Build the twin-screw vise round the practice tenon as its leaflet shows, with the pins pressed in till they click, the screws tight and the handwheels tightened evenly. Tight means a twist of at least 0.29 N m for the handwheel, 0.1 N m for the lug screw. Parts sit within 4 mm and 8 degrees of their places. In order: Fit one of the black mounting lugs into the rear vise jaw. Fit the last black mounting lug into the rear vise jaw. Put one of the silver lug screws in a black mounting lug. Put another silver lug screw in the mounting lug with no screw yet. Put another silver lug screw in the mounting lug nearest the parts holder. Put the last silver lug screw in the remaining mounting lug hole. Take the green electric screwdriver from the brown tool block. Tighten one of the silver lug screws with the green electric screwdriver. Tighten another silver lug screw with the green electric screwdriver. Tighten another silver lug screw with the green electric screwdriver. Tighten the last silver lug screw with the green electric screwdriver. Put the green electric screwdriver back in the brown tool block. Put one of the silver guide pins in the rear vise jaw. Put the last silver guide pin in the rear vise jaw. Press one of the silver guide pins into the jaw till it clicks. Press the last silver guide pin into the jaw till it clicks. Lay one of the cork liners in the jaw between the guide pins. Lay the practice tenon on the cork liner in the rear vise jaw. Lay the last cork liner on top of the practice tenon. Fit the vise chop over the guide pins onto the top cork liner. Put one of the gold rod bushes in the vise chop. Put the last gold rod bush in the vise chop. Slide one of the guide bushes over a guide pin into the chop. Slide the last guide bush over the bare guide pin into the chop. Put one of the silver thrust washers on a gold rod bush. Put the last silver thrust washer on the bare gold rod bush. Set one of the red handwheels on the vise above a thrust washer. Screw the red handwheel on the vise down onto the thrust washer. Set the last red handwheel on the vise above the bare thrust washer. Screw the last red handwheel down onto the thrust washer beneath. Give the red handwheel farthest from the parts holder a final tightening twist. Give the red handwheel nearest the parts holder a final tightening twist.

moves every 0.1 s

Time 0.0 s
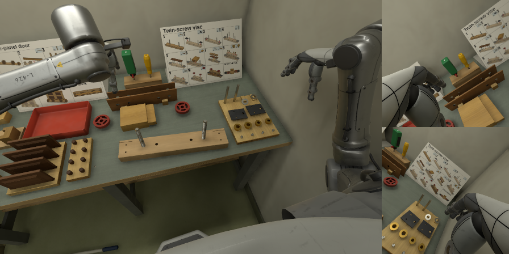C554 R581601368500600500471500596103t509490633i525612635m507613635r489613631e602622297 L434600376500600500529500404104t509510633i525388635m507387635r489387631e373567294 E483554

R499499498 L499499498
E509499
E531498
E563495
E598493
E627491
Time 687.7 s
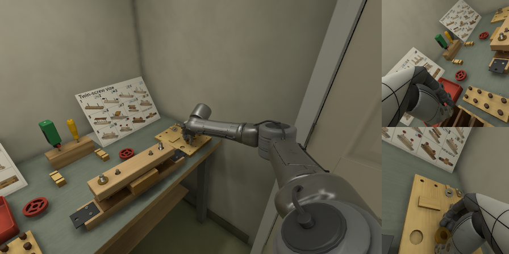C532 R492645454500600500460500592032t515526634i525575636m507575635r489544571e560581364 L367592290500600500535500406000t518455634i526445635m506447635r489455565e351553180 E460531

Rt501504500i500494500m500495500
Rt500499500i500494500m500499500
Rt500505499i500498499m500498499
Rt501510498i499497499m500496499r500500498
Rt501511498r500500497
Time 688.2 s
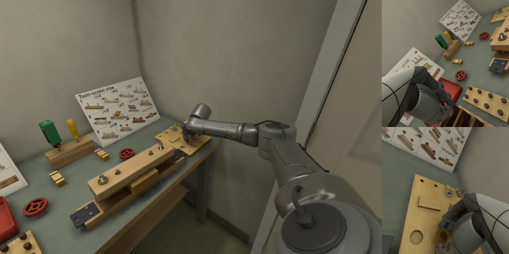C532 R492645454500600500460500592028t515527634i526571636m507572635r489544571e560581364 L367592290500600500535500406000t518455634i526445635m506447635r489455565e351553180 E460531

Rt501510498i499496499r500500497
Rt501509498m499495498r500500497
Rt501509498i500495498r500500497
Rt501509498r500500497
Rt501510498r500500497
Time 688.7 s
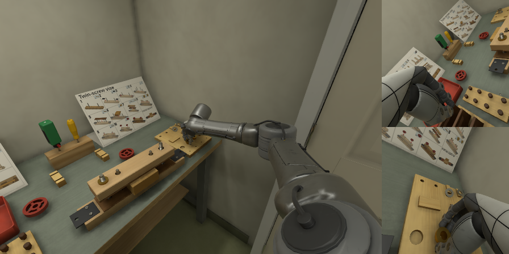C532 R492645454500600500460500592027t515528634i526571635m506572635r489544566e560581364 L367592290500600500535500406000t518455634i526445635m506447635r489455565e351553180 E460531

R500497499t501510497i499495499r500501497
R500491499t501510497r500501497
R500483499t501511497r500501497e500490502
R500473498t501511498m500495498r500501498
R499465498t500511498
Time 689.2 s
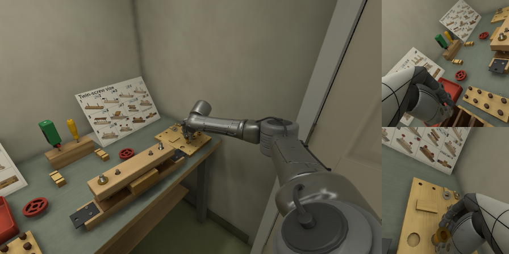C532 R492641454500600500460500592026t515528634i526571635m506572635r489545561e561578364 L367592290500600500535500406000t518455634i526445635m506447635r489455565e351553180 E460531

R500456497t500511498i499494499m500494498r500501499
R498449495t500512497
R493446487500497500500t500512497
R487448477500494500500t500512497
R481455467500492500500t500512497e509477499
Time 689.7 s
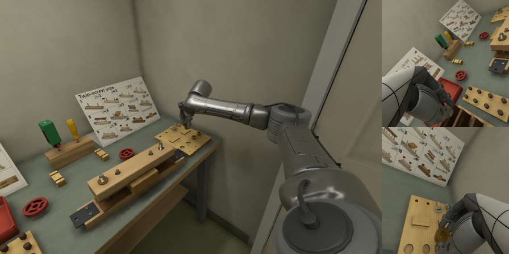C532 R489616449500600501457500590026t515529634i526571636m506572635r489546560e566567365 L367592290500600500535500406000t518455634i526445635m506447635r489455565e351553180 E460531

R477463460499490500500t500512497
R475468456499489500500t500512497
R474471454499488500500t500512497
R472475453499488500500t500512497
R472481452499488500500t500512497
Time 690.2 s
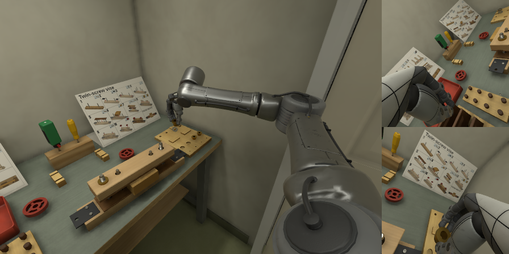C532 R477600428500600501441499581026t515529634i526571636m506572635r489546560e570559364 L367592290500600500535500406000t518455634i526445635m506447635r489455565e351553180 E460531

R473489454499489500500t500511497i499493498
R476495458499490501500t500511497
R480501465499491501500t500511497
R484505472499492500500t500512497i499494498
R490510483t500512497
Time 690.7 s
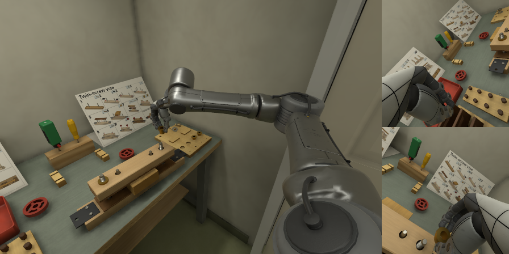C532 R466598409500600501428500570026t515528634i526570635m506571635r489546560e569559365 L367592290500600500535500406000t518455634i526445635m506447635r489455565e351553180 E460531

R496512491500498500500t500512497m501494498e497504501
R499508496t500512497
Rt500512498
Rt500512498
Rt500512498
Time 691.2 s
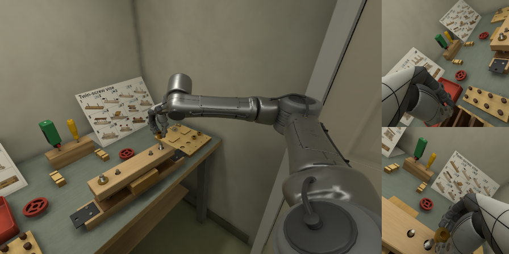C532 R464602407500600501427500569026t515528634i526570635m507571635r489546560e569560365 L367592290500600500535500406000t518455634i526445635m506447635r489455565e351553180 E460531

R501500499t500513497
R500505500499500501500t500513497
R500510500498499502500t500513497
R500512500t500513497
R500510499t500513497
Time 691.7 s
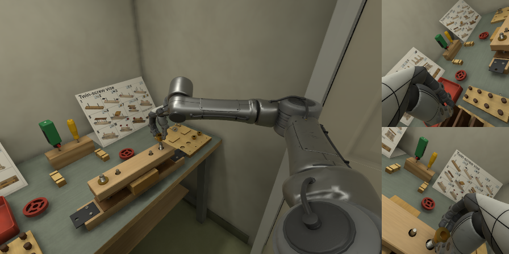C532 R464605408498600499427500568026t515528634i526570635m507571635r489546560e569562364 L367592290500600500535500406000t518455634i526445635m506447635r489455565e351553180 E460531

R500506499t500513497
Rt500513497
Rt500513497
Rt500513497
R501499499t500513497
R501501499t500513497
R500503499t500513497
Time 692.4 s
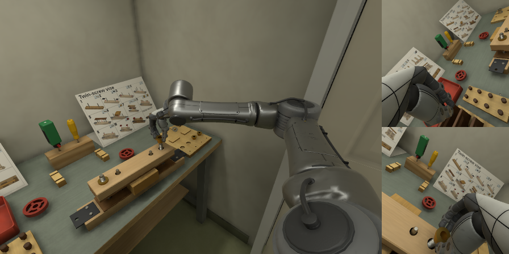C532 R464607408498600499427500568026t515528634i526570635m507571635r489546560e569563364 L367592290500600500535500406000t518455634i526445635m506447635r489455565e351553180 E460531

R500505499t500513497
R500505499t500513497
R501505499t500513497
R501505499t500513497
R501505499t500513497
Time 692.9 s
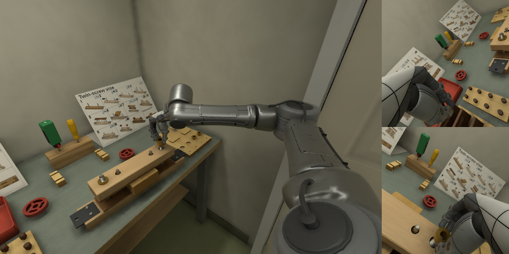C532 R464611408498600499427500568026t515528634i526570635m507571635r489546560e569565364 L367592290500600500535500406000t518455634i526445635m506447635r489455565e351553180 E460531

R500505499t500513497
R500505499t500513497
R500505499t500513497
R501504499t500513497m500495499
R501504499t500513497
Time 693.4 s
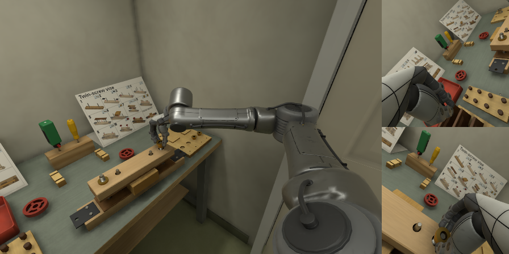C532 R464614408498600499427500568026t515528634i526570635m507572635r489546560e569566364 L367592290500600500535500406000t518455634i526445635m506447635r489455565e351553180 E460531

R500505498t500513497
R500505498t500513497
R500505499t500513497m499494498
R501505499t500513497
R501505499t500513497
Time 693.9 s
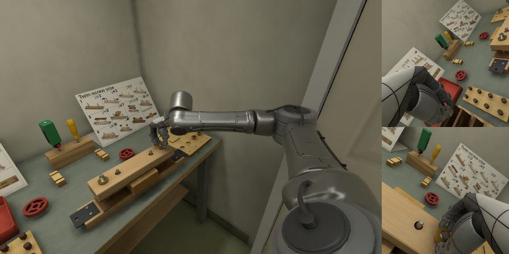C532 R464617408498600499427500568026t515528634i526570635m507571636r489546560e569568364 L367592290500600500535500406000t518455634i526445635m506447635r489455565e351553180 E460531

R500504499t500513497
R500502499t500513497
Rt500513497
Rt500513497
Rt500513497
Rt500507498i499497499m500497499
Rt500501500i500499500m500499500
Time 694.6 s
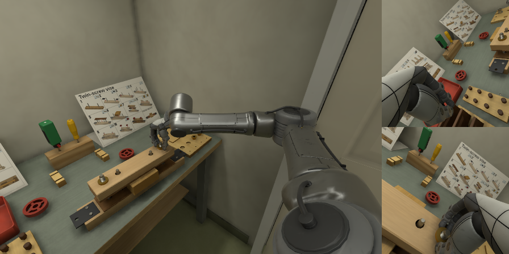C532 R464618408498600499427500568026t515528634i526571635m507571636r489546560e569569364 L367592290500600500535500406000t518455634i526445635m506447635r489455565e351553180 E460531

Rt500499500i500501500m500501500
hold
Rt500499500i500501500m500501500
Ri500501500m500501500
Rt500497500i500504500m500504500r500499503
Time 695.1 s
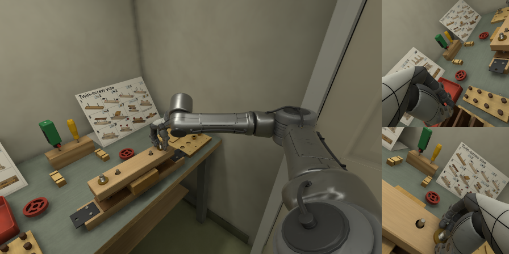C532 R464618408498600499427500568030t515526635i526572635m507573636r489546560e569569364 L367592290500600500535500406000t518455634i526445635m506447635r489455565e351553180 E460531

Rt500498500r500498506
Rr500498508
Rr500498507
Rr500499505
hold
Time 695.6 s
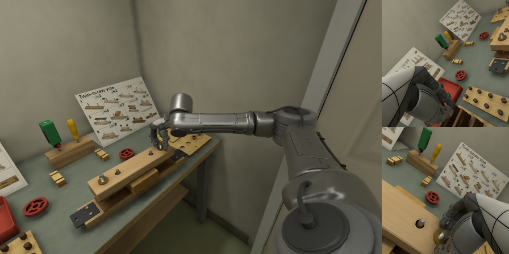C532 R464618408498600499427500568035t514524634i526576635m507577636r489543570e569569364 L367592290500600500535500406000t518455634i526445635m506447635r489455565e351553180 E460531

hold
R500490499t500501499r500500501
R500481499
R501472499
R502469500t500498500i500502500m500502499
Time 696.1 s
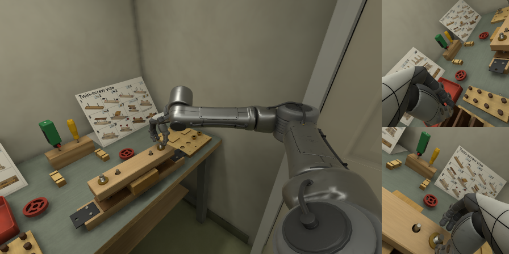C532 R464611408498600499427499568034t514525634i526576635m507577636r489543571e569566364 L367592290500600500535500406000t518455634i526445635m506447635r489455565e351553180 E460531

R505466506500502500500
R510470515500504500500
R519482529500506500500
R526494540500509500500
R530503546500510500500e502497499
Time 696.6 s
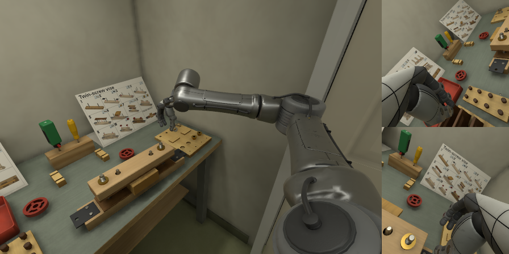C532 R471601419498600499433500574038t514523634i526578635m507579635r489543571e570560364 L367592290500600500535500406000t518455634i526445635m506447635r489455565e351553180 E460531

R531509546501510499500
R530514545501510499500
R529519544501510499500
R528522544501510499500
R528523543501510499500
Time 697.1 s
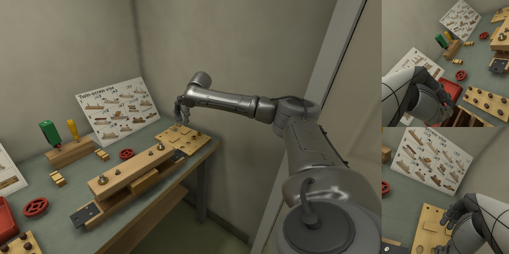C532 R487610445499600498448501585038t514523634i526578635m507579635r489543571e568562365 L367592290500600500535500406000t518455634i526445635m506447635r489455565e351553180 E460531

R528523542501510499500
R527523541502510499500
R523526534502508499500
R517529526502506500500
R510530515502504500500
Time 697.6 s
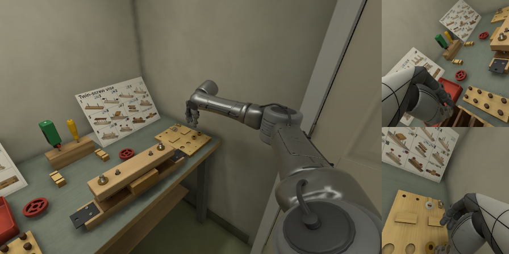C532 R498623462499600499460501592038t514523634i526578635m507579635r489543571e560569366 L367592290500600500535500406000t518455634i526445635m506447635r489455565e351553180 E460531

R505529506
R501524500e493511500
R500518498
R500509498
hold
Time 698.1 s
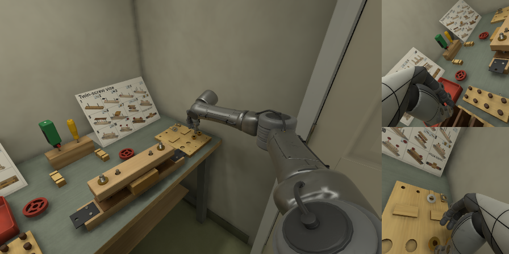C532 R499633463499600500461500592038t514523634i526578635m507579635r489543571e558574366 L367592290500600500535500406000t518455634i526445635m506447635r489455565e351553180 E460531

hold
hold
R501504499
R502510500
R503516500
R503517500500500499500
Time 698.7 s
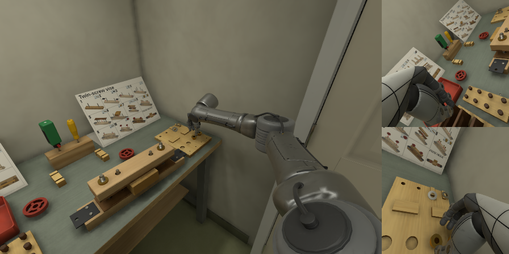C532 R500638464500600500461500592038t514523634i526578635m507579635r489543571e558576366 L367592290500600500535500406000t518455634i526445635m506447635r489455565e351553180 E460531

R502516499
R501515499500500500500
R501513499
R501510499
R500505498
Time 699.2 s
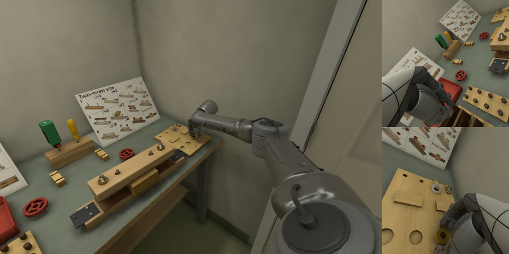C532 R500645464500600500461500592038t514523634i526578635m507579635r489543571e555580365 L367592290500600500535500406000t518455634i526445635m506447635r489455565e351553180 E460531

R500501498
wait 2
Rt500503500i500497500m500497500
Rt501504500i500495500m500496500
hold
Rt501503500i500495500m500496500
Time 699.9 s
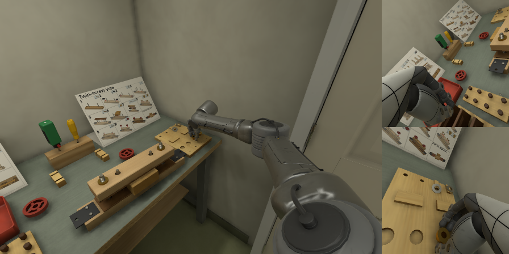C532 R500645464500600500461500592030t515527634i526573635m507575635r489543571e555580365 L367592290500600500535500406000t518455634i526445635m506447635r489455565e351553180 E460531

Rt500503500i500495500m500496500
Rm500496500
Rt500503500i499495500m500496500
Rt500503500i499500500m500496500
Rt500499500m500496500
